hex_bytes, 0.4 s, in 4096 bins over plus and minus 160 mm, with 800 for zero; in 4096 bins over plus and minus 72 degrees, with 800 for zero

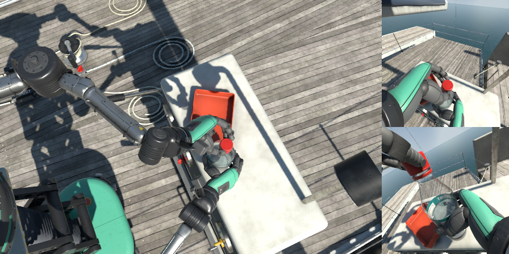R 85 948 267, -13 50 86, 99 1 14, 60, tips 16 5 124, 21 79 125, 4 82 125, -13 83 122, -28 78 109. L 85 798 252, 59 77 -23, -36 0 -93, 27, tips 13 -27 124, 23 -69 126, 6 -69 124, -10 -41 57, -22 -41 52. Camera 1065, 0 94 35, 100 0 0

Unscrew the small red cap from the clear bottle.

80980A8037B28058308688008008008008008008008008008008008008008008007FE8147FC9677FC635DBC7C892B86781774782D7FB77A837810803801800800800
